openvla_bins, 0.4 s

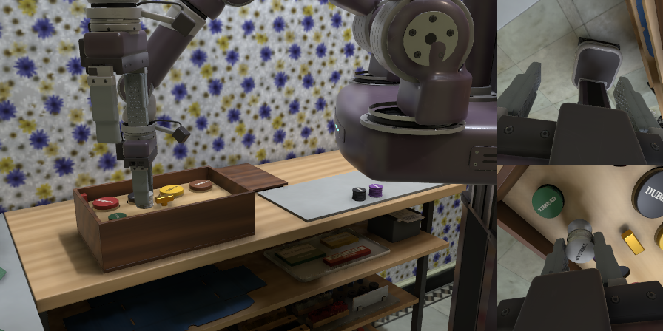R -215 61 1036, 1 96 30, 0 -30 96, 34. L -168 -55 682, 1 96 29, 14 -29 95, 94. Camera 484, -1 -96 -29

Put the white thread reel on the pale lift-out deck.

129 141 132 128 128 128 58 128 128 128 128 128 128 255
